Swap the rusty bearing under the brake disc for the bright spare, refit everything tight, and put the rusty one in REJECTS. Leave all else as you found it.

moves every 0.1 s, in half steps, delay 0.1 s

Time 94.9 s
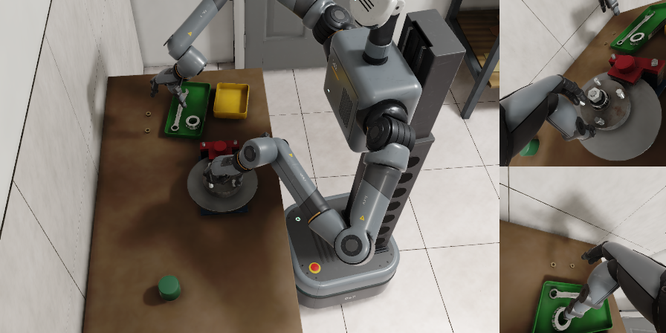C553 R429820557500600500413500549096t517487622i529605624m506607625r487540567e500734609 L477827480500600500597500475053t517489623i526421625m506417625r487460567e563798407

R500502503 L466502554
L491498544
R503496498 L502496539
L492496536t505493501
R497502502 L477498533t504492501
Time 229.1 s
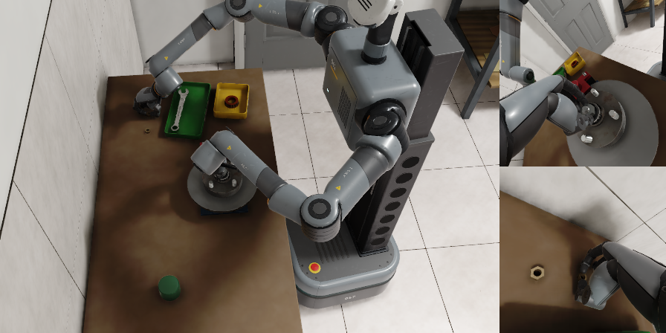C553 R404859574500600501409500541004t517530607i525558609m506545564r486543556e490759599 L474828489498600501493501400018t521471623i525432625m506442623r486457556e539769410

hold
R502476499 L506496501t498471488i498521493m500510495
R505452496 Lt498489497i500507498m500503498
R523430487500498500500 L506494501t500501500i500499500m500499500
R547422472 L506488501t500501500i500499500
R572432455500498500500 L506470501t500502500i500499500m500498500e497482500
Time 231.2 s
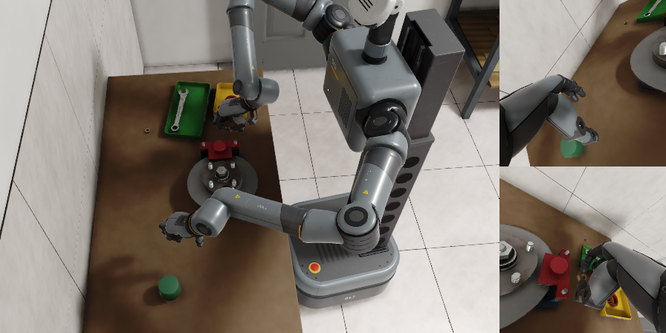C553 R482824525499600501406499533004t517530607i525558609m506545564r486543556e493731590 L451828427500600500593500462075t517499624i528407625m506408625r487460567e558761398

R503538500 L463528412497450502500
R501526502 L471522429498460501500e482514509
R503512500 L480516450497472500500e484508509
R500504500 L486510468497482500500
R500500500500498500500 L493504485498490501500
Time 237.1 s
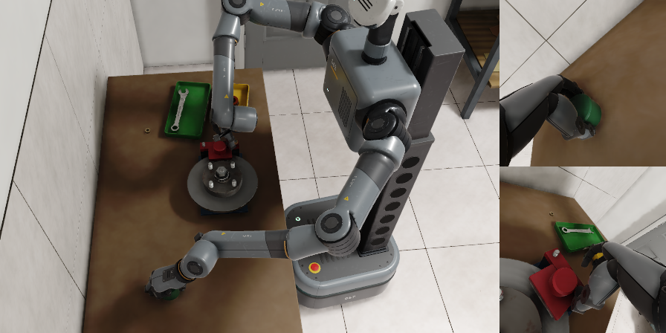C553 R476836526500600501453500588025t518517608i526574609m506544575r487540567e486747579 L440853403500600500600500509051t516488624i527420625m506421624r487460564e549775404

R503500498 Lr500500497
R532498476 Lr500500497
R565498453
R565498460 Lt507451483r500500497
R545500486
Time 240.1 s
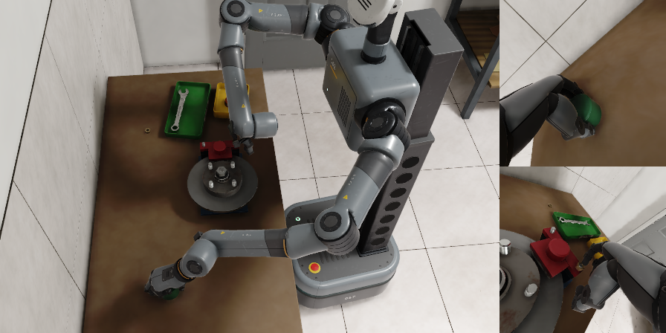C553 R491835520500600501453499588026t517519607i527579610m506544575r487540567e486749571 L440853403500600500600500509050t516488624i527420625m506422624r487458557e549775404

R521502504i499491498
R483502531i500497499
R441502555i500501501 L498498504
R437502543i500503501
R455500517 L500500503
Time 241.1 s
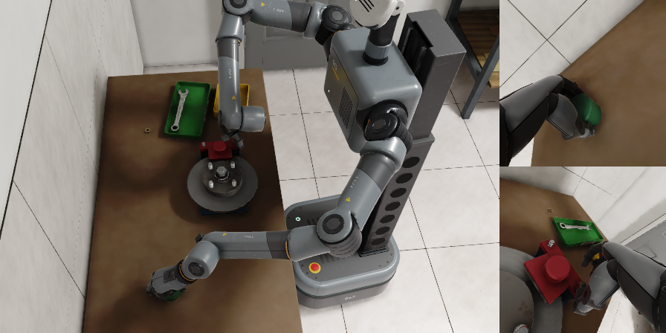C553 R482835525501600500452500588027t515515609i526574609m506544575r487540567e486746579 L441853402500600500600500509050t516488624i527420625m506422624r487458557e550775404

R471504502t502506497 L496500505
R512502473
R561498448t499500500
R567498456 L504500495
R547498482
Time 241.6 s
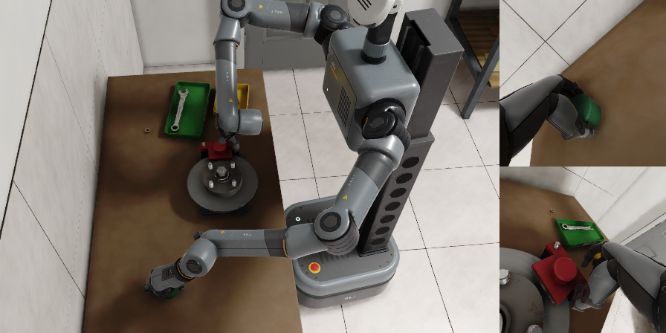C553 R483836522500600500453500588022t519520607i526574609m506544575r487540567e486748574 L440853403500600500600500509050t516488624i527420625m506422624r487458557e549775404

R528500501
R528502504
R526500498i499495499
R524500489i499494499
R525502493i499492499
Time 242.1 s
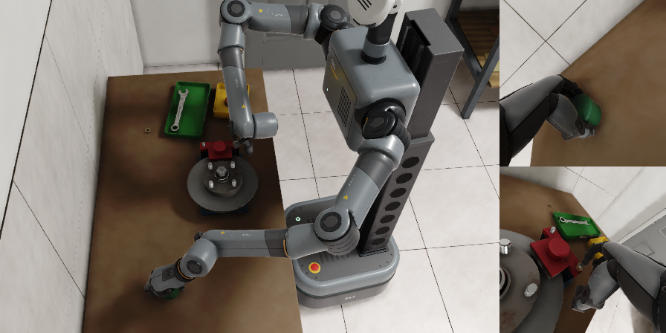C553 R491836520500600501453499588026t518519607i527579610m506544575r487540567e486749571 L440853403500600500600500509050t516488624i527420625m506422624r487458557e549775404

R521502504 L500500497
R485502529
R440502553i500501500 L500498503
R436502544i500503500
R457500516 Lt508451483r500499500
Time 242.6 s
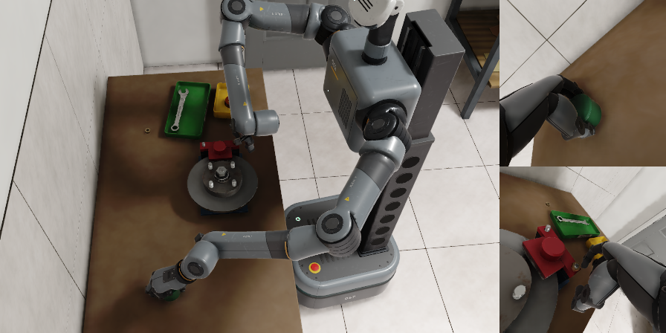C553 R489836525500600501452499588022t518519607i526571609m506544575r487540567e486748576 L441853402500600500600500509050t516488624i527420625m506422624r487458557e550775404

R472498499
R472498496
R471500505
R471504512t503502499
R469506512 L496500505
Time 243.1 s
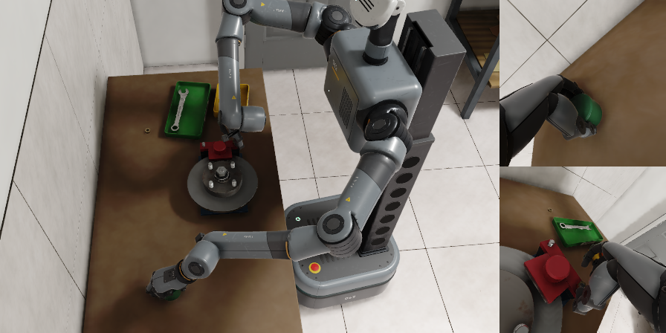C553 R482835525501600500452500588027t515516609i526574609m506544575r487540567e486747579 L441853402500600500600500509050t519488624i527420625m506422624r486457557e550775404

R471506502t502506497 Lt504451483m500524492
R513500475 L498500504
R561496448t499501500
R568498453 L504500495
R544500482t499499501
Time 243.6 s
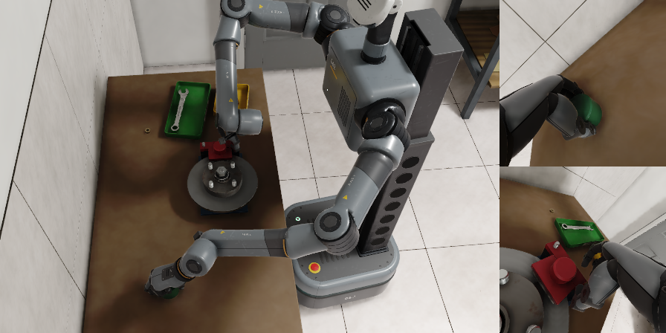C553 R481836523500600500453500588023t519520607i526574609m506544575r487540567e486748574 L440853403500600500600500509050t518488624i527420625m506422625r486457557e549775404

R527500502 L502500499
R528500504i500496500
R528500497 L501500502
R526502491i500494500
R525502493i499492499
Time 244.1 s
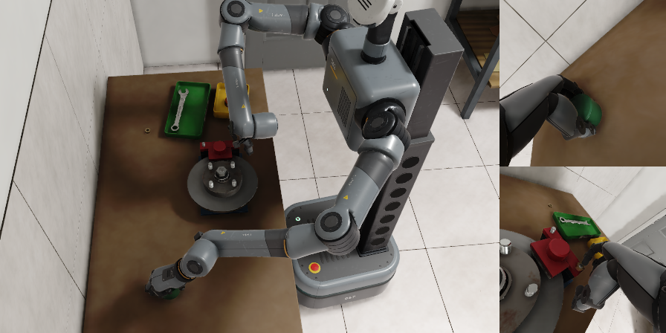C553 R491836520500600501453499588026t517519608i527579610m506544575r487540567e486749571 L440853403500600500600500509050t518488624i527420625m506422625r486457557e549775404

R521502504i499491498
R485502529i500496499
R441502555i500501500
R444502545i500503500 Lt504451483
R475500519
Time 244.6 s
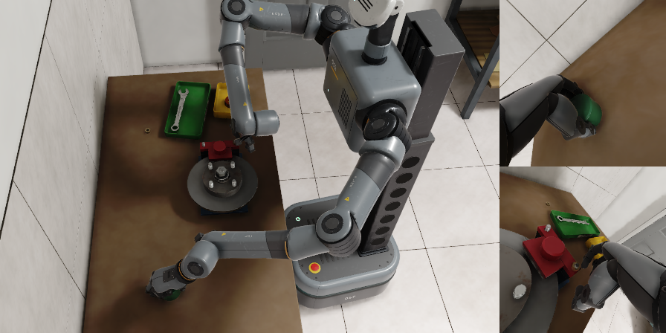C553 R490836525500600501452499588022t517519608i526571609m506544575r487540567e486748576 L441853402500600500600500509050t518488624i527420625m506422625r486457557e550775404

L500500500
hold
R502500499
hold
hold
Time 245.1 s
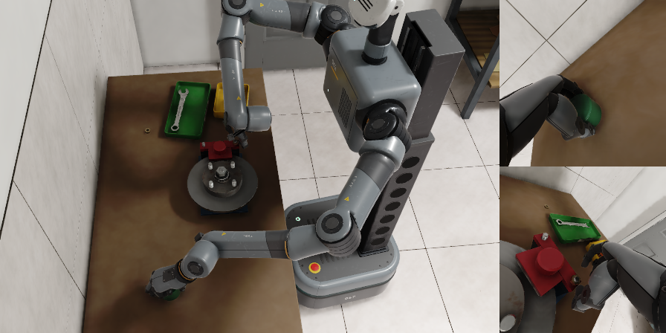C553 R487836527500600501452500588023t517519608i526574609m506544575r487540567e486747579 L440853402500600500600500509050t516488624i527420625m506422625r486457557e550775404

hold
R500502500
hold
hold
hold
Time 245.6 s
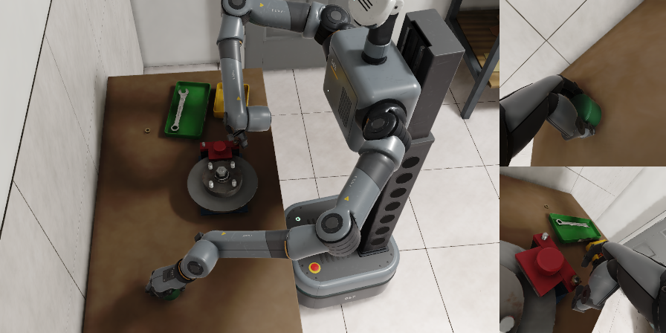C553 R486837527500600501453500588023t517519608i526574609m506544575r487540567e486748579 L440853403500600500600500509050t516488624i527420625m506422625r486457557e550775404

R489498499
R478498497
R473500498
R470500500
R470502507
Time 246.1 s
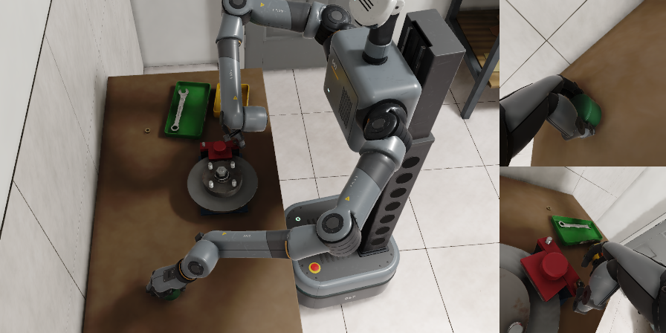C553 R483836526501600500452500588025t515517609i526574609m506544575r487540567e486747579 L441853402500600500600500509050t516488624i527420625m506422625r486457557e550775404

R471504515t504503498
R467506510
R474506499t503506496 L496500505
R523502470t500503498 L496500505
R564496449t499500500
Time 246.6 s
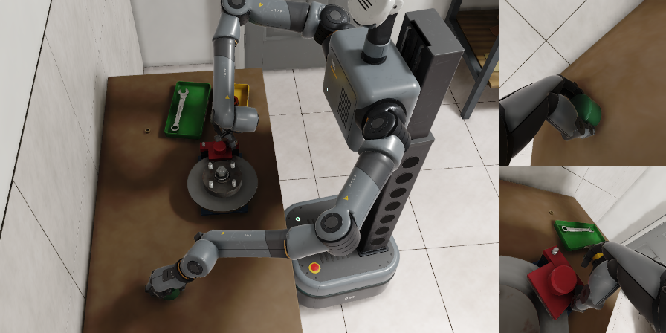C553 R478837526500600500453500588023t519519607i526574609m506544575r487540567e486747579 L440853403500600500600500509050t516488624i527420625m506422625r486457557e550775404

R564496459 L504500495
R542498486
R527500502t499499501 L502500499
R527502502
R526502495i500495500
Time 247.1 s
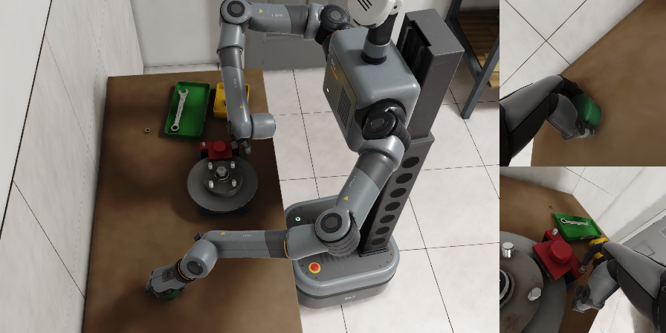C553 R490836520500600501453499588026t518519607i527578609m506544575r487540567e486749572 L440853403500600500600500509050t516488624i527420625m506422625r486457557e549775404

R526504491i500494500 L502500499
R525504496i499492499 L500500497
R516502508i499492499
R475502537i500498500
R436502554i500501500 L500500503
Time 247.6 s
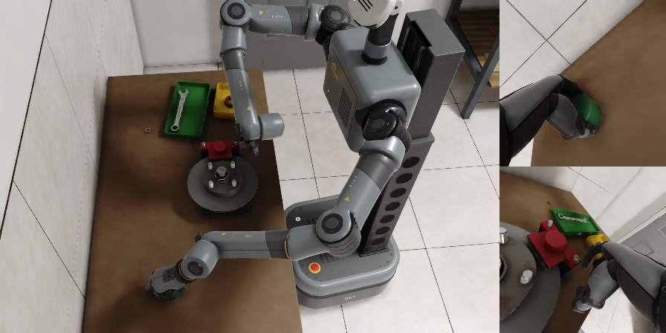C553 R495836520500600501452499588023t517518608i526571609m506544575r487540567e486750570 L440853402500600500600500509050t516488624i527420625m506422625r486457557e550775404

R439502539i500503500
R461500512e503488513
R473500498
R472500496
R471500505t504502499
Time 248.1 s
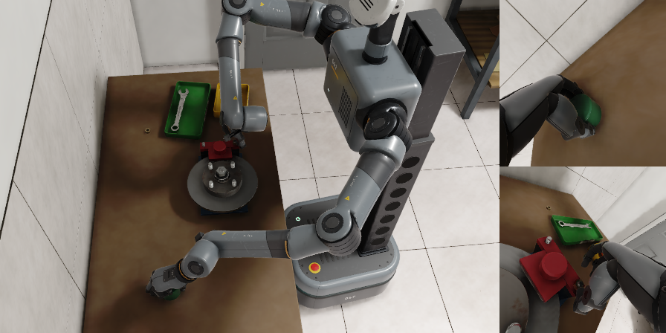C553 R483836526501600500452500588026t514516609i526574609m506544575r487540567e486747579 L441853402500600500600500509050t516488624i527420625m506422625r486457557e550775404

R470502513t504503498
R467504510t505505497 L495500504
R473506498t504508496
R523502470t501504498 L496500505
R565498450t499500500
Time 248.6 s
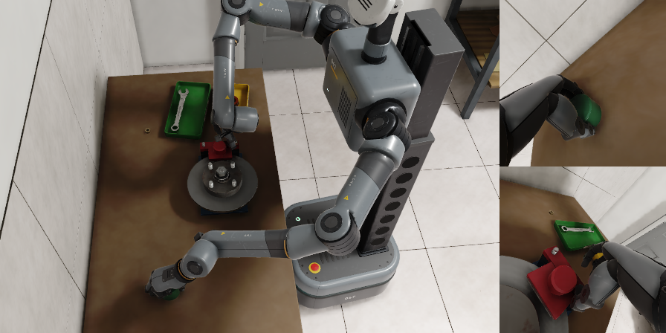C553 R478837526500600500453500588022t519520606i526574609m506544575r487540567e486747579 L440853403500600500600500509050t516488624i527421625m506422625r486457557e549775404

R565498460t498498501 L504500495
R541498484
R526500501 L502500499
R527502502
R526502495i500496500
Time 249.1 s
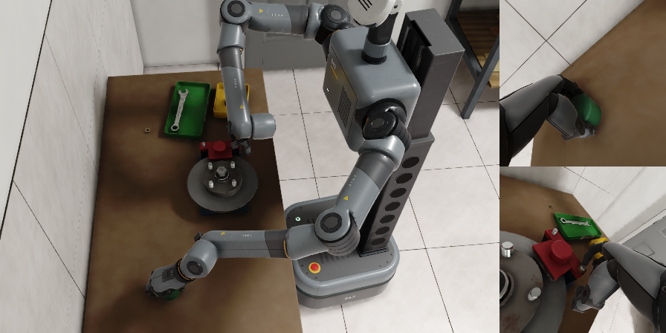C553 R490836520500600501453499588026t518519607i527578609m506544575r487540567e486749571 L440853403500600500600500509050t516488624i527420625m506422625r486457557e549775404

R523502490i500494500
R525502496i499492499
R516502508i499492499 Lt507451483m500525491
R472502529i500498499
R431502545i500501500
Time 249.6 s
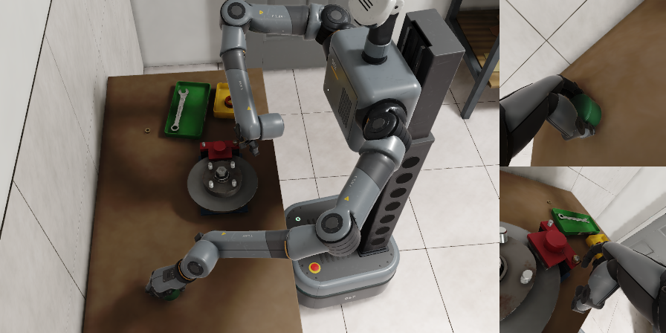C553 R495837520500600501452499588023t518518607i526571609m506544575r487540567e486750570 L440853402500600500600500509050t516488624i527420625m506422625r486457557e549775404

R434502535i500503500
R461500518
R478500504
R475502504
R472502506t502503499
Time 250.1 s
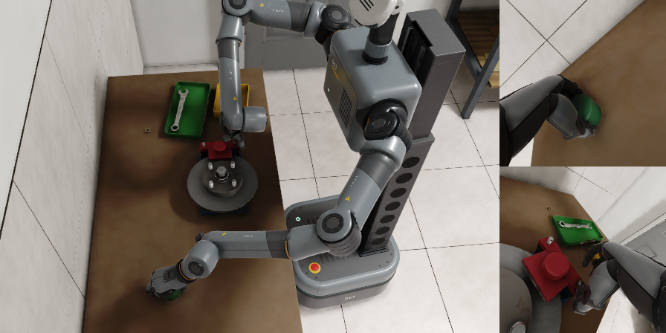C553 R483836526501600500452500588026t516516608i526574609m506544575r487540567e486747579 L441853402500600500600500509050t517488624i527420625m506422625r486457557e550775404

R473504511
R472504509t502505498 L496500505
R483502498 L496500505
R527500469t500502500
R565498450t499499500 L503500498
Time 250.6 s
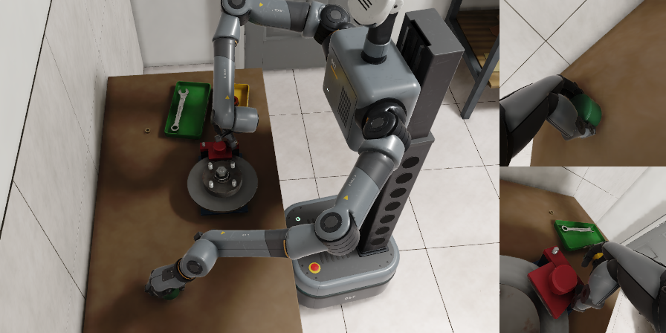C553 R478837525500600500453500588023t518520607i526574609m506544575r487540567e486747579 L440853403500600500600500509050t517488624i527420625m506422625r486457557e549775404

R562498463t499499501
R540498487
R524500502 L500500500
R525502503
R528502497i500495500
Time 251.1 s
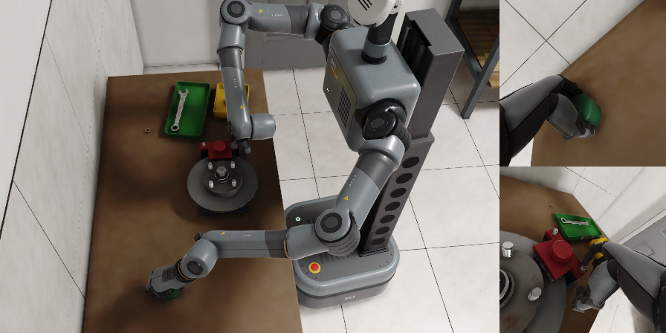C553 R490836520500600501453499588025t517519608i527578609m506544575r487540567e486749571 L440853403500600500600500509050t517488624i527420625m506422625r486457557e549775404

R524502489 L502500499
R522500496i499493499
R516502508i499491498
R472502529i500497500
R432502542i500501500
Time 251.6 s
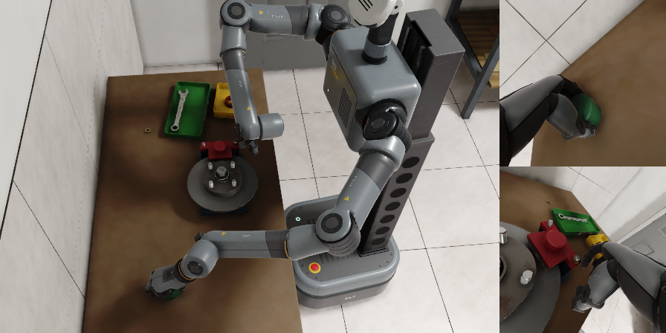C553 R495837520500600501452499588022t517519608i526572608m506544575r487540567e486750570 L440853402500600500600500509050t517488624i527420625m506422625r486457557e549775404

R437502536
R462500519i500502500
R477498503
R476500501
R472502506t503502498
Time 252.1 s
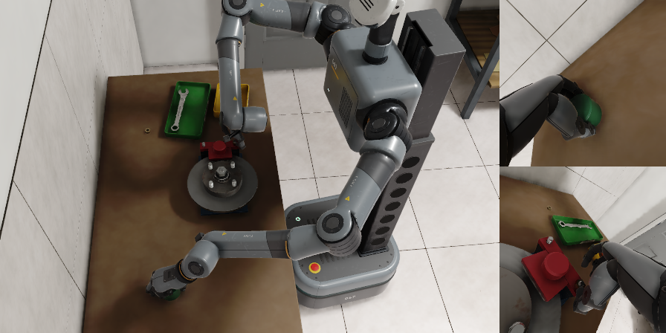C553 R483837526501600501452500588025t514517609i526574609m506544575r487540567e486747579 L441853402500600500600500509050t517488624i527420625m506422625r486457557e550775404

R469502509t505502498
R465504507t506504497 L495500504
R469506499t507506497
R510504480t507508496 L494500505
R563500457t501502499
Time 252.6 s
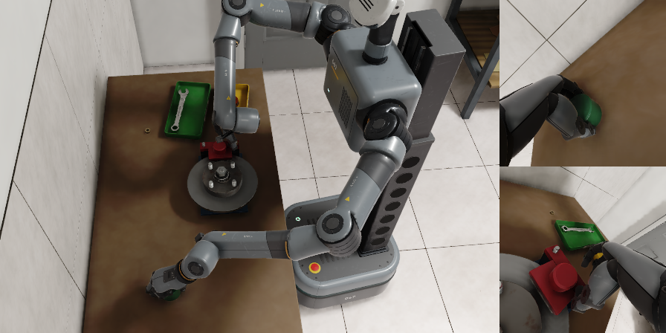C553 R478837525500600501452500588023t519519607i526574609m506544575r487540567e486747579 L440853402500600500600500509050t517488624i527420625m506422625r486457557e550775404

R565496463t498499501 L503500498
R539496482 Lt505451482i498527494
R514500499
L501500502
Ri500496500
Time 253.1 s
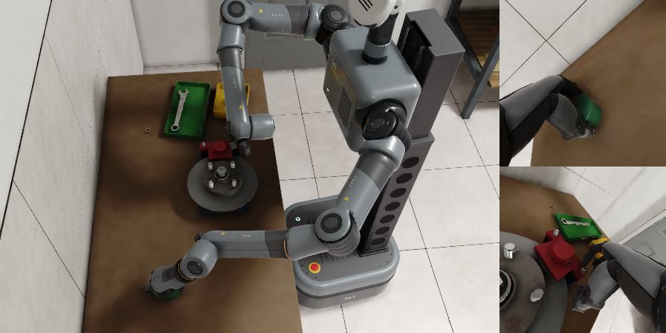C553 R488836520500600501453499588024t518519607i527576609m506544575r487540567e486749572 L440853403500600500600500509050t516488624i527420625m506422625r486457557e549775404

L502500499
R506500498
R514502499i500496499
R523502500i500495499
R526502495
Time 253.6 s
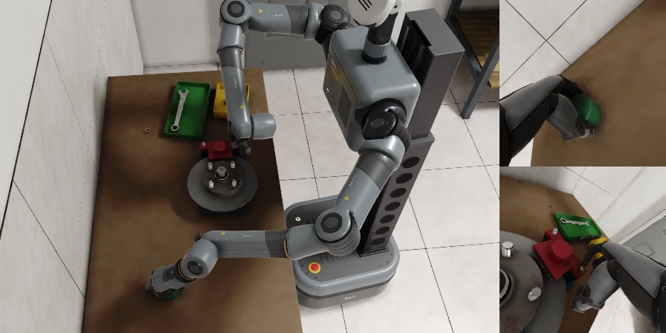C553 R490836520500600501453499588025t517519607i527578609m506544575r487540567e486749571 L440853403500600500600500509050t516488624i527421625m506422625r486457557e550775404

R526504491i499492499
R524502495i499491498
R516502505i499490498
R473502521i500499500
R434500525i500503501
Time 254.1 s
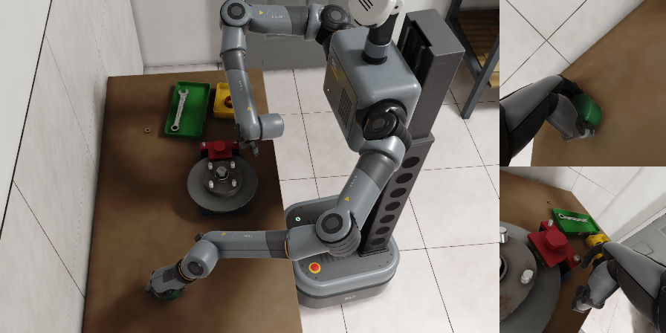C553 R495837520500600501452499588021t517519607i526570608m506544575r487540567e486750570 L440853402500600500600500509050t516488624i527420625m506422625r486457557e550775404

R445500517i501505501
R463500501i501509502
Ri500503500
hold
Ri500499500 L503498500
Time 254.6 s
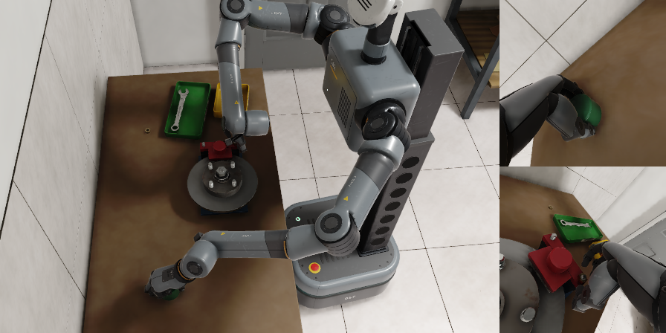C553 R485837523500600501453500588024t517519607i527575609m506544575r487540567e486748576 L440853402500600500600500509050t516488623i527421625m506422625r486457557e550775404

hold
hold
R500500500
R503498500
hold
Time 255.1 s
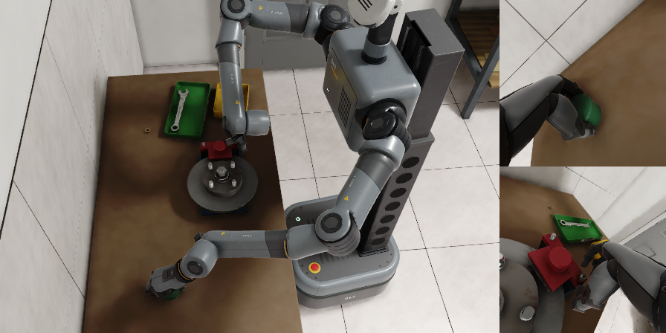C553 R486837523500600501452500588023t517519607i526574609m506544575r487540567e486748576 L440853403500600500600500509050t516488623i527421625m506422625r486457557e549775404

hold
hold
R498498501498458501500t500505500i500495500
R497496502497416500500
R497496502499400498500i500495500e514450542
R498500501500406500500i500495500
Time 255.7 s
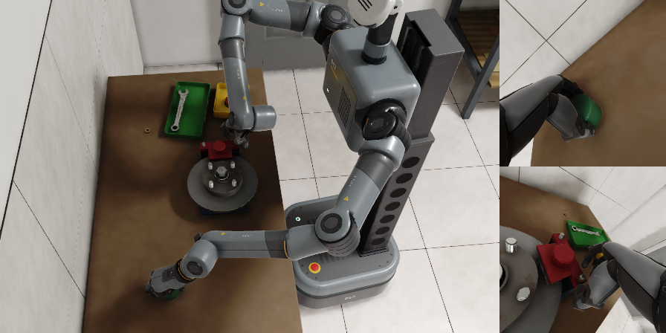C553 R485836523500600500428500569018t517522607i526570609m506544575r487540567e487744579 L440853402500600500600500509050t516488623i527421625m506422625r486457557e549775404

R500504500500442500500t500501500i500495500
R500506500500478500500t500502500i500495500
Rt500503500i500495500
Rt500504500i500495500
Rt500504500i500495500
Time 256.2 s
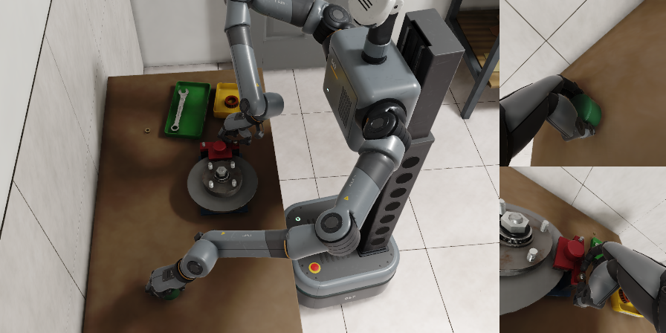C553 R485837523500600500405500530012t518525607i526564609m506544575r487540567e489738585 L440853403500600500600500509050t516488623i527421625m506422625r486457557e549775404

Ri500495500
Rt500503500i500501500
Rt500503500i500501500
Rt500501500
Rt500505497i499492496m500500499r500500499
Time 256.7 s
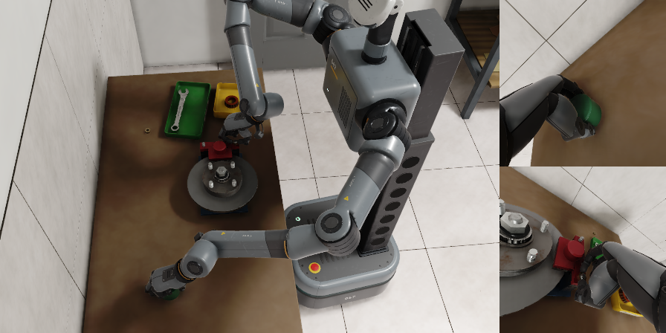C553 R485837523500600500405500530005t518530608i525561609m506544575r487540567e489738585 L440853403500600500600500509050t516488623i527421625m506422625r486457557e549775404

Rt502512494i499485492m500500497r500500497
Rt503518491i499480488
R500500500500504500500m500500497r500500497
R503500500500524500500t503519491i499480488m500500497r500500497
R503502500500544500500m500500497r500500497
R504502499500554500500t503519490i499480487m500500497r500500497
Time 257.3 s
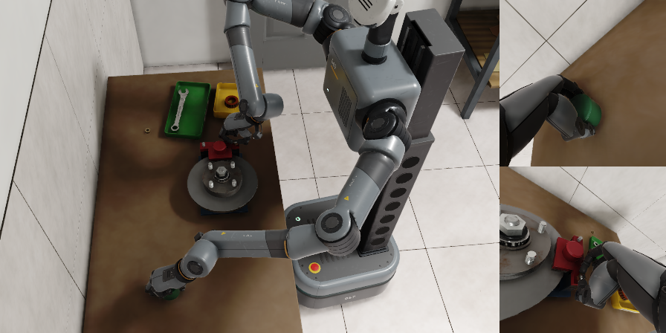C553 R485837523500600500407500537003t518531607i525559609m506544571r487540563e488739584 L440853403500600500600500509050t516488623i527421625m506422625r486457557e549775404

R504502499500556500500m500500497r500500497
R504502499500556500500
R504502499500552500500m500500497r500501498
R502502499500534500500
Rm500500497r500501498
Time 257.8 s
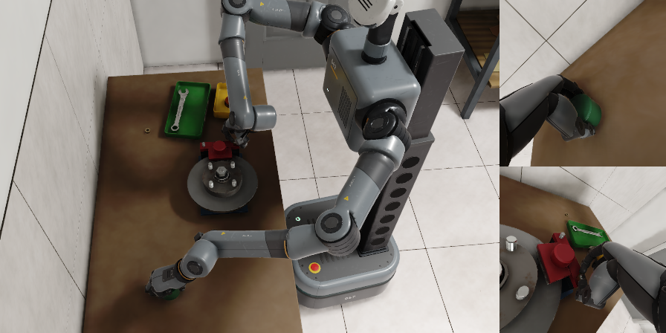C553 R485837523500600500437500578003t517531608i525559610m506544567r487540559e486746578 L440853403500600500600500509050t516488623i527421625m506422625r486457557e549775404

R503502500
hold
R503502500500502500500i498480486m500501499r500501499
R503502500500518500500
R504502499500536500500
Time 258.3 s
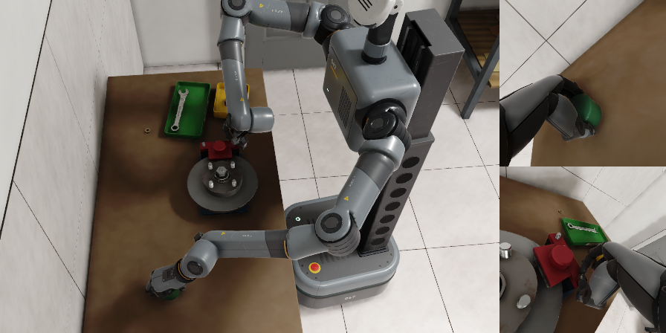C553 R485837523500600500441500581003t516531608i525559610m506544564r487542557e486747577 L440853403500600500600500509050t516488623i527421625m506422625r486457557e549775404

R504502499500544500500
R504502499500544500500
R504502499500528500500
hold
hold
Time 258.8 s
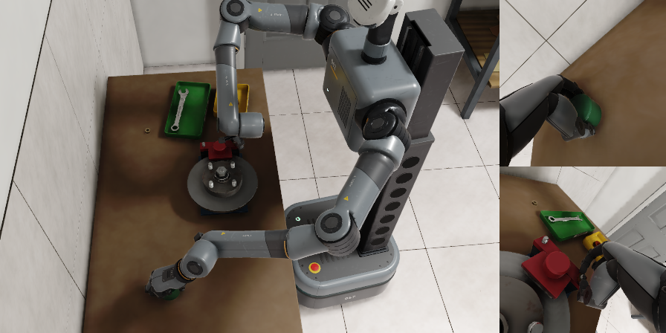C553 R486837523499600500471500596004t514531608i525559610m506545563r486542556e486751575 L440853403500600500600500509050t516488623i527421625m506422625r486457557e549775404

R506500501t506515493i499484490 L505476506
R506498501t502505498i500494497 L509454518e515470486
R504496502t500499500i500501500 L519438548
R504490502t500498500 L534438577
R503470500t500497500i500502500e503474500 L541442597
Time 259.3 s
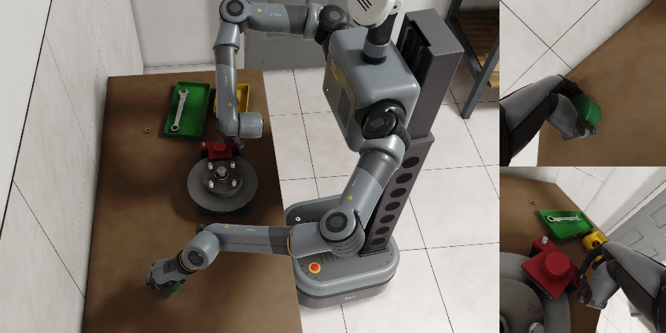C553 R486836523500600500471500596004t514531608i525559610m506545563r486542556e486751575 L442845408500600500600500509050t516488623i527421625m506422625r486457557e553770401

R497450500500498500500t500497500i500503500e507446500 L543446606
R478440507500490500500t501494500i501508500m500499504r500499504e513436513 L543452606
R453442518500480500500t502493501i501509499m500500506r500499505e514450535 L543452606502502499500
R419466532500474500500t503496500m500500506r500500506e513468550 L543450608
R393494544500474500500i500503499m500500506r500499506 L544450610
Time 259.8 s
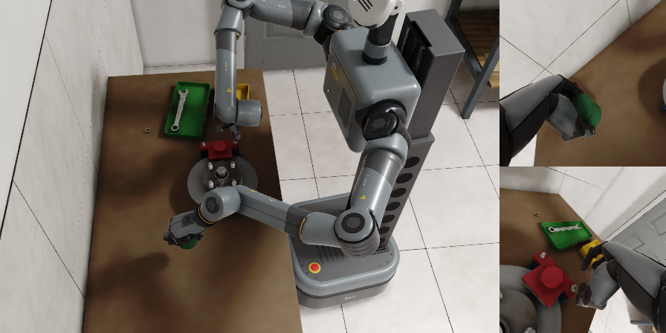C553 R481824525500600500464500593013t515525608i526566610m506544567r487541559e488739579 L454831435500600500600500509050t516488623i527421625m506422625r486457557e559765398

R379514550500472500500m500500505r500499505 L543452608
R376526549500470500500m500499505 L543452608
R381534546500470500500r500500502e504522535 L543458608e464494515
R384540546501470502500r500500501e501528527 L544464607
R381544548500470503500 L545476612
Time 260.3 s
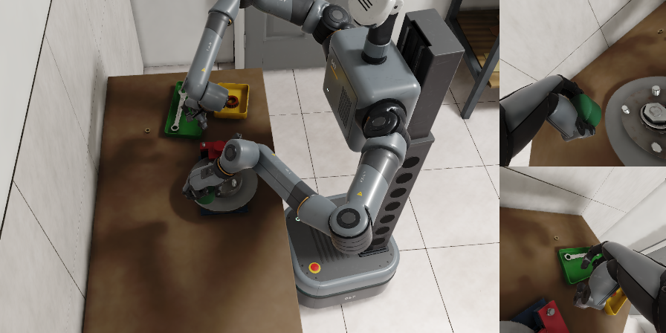C553 R450827537501600500441501580016t517524608i526569609m506544575r487540566e490740591 L466818464500600500600500508050t516488623i527421625m506422625r486457557e554764400

R382544547498470501500 L541490607500502500500
R384546546498472501500 L532522578
R387548543500474503500 L521546547
R404552536500474503500 L510556520
R425552527500476503500 L504552505
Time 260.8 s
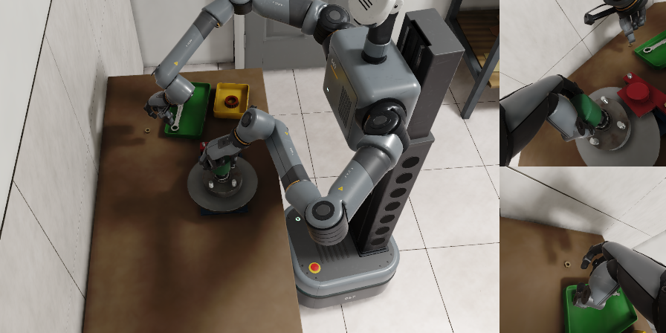C553 R419839549501600500422501562016t517524608i526569609m506543575r487540566e489749594 L475820488500600500600500508050t516488623i527421625m506422625r486457557e542770408

R457548516500482503500 L502540499e501512502
R484540505500488503500 L500526500e502506499
R497524500 L500512500
hold
hold
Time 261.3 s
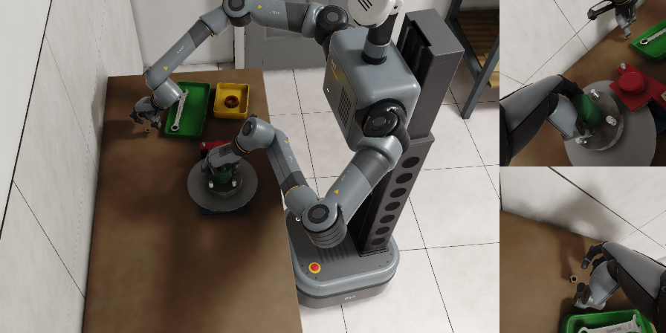C553 R408850553500600501413500550016t517524608i526569609m506543575r487540566e488757592 L476829488500600500600500508050t516488623i527421625m506422625r486457557e542774409

hold
hold
L500502500
L499506498
L499510498
L500510500
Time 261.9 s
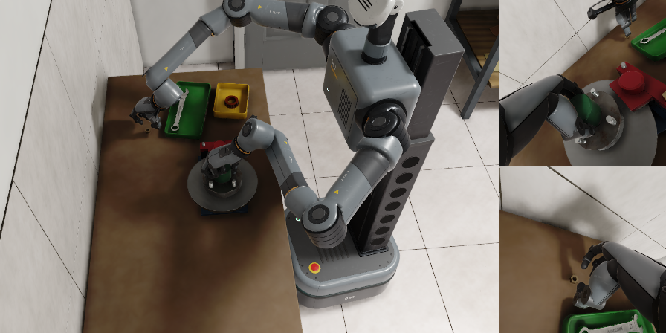C553 R408850553500600500413500550016t517524608i526569609m506543575r487540566e488757592 L475830488500600500600500508050t516488623i527421625m506422625r486457557e542774409

L501510502
L500512500t507451483i498526494
L500512500
L500500500
hold
